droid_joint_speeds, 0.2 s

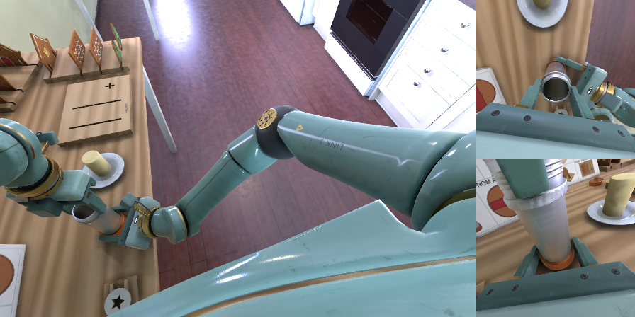R joints 64 -6 -127 77 -28 -42 -48, 373 208 20, 43 82 -38, 89 -46 1, 62. L joints 71 51 -84 120 105 -105 -98, 374 210 131, -1 0 -100, -34 -94 0, 53. Torso joints 426. Base. Camera 103 -25 589, 49 -20 -85, -37 -93 0

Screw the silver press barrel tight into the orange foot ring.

[0.00, 0.00, 0.00, 0.00, -0.01, 0.01, 0.00, 0.52, -0.02, -0.01, 0.02, 0.00, 0.00, -0.01, -0.26, 0.60, 0.000, 0.000, 0.000, 0.00]
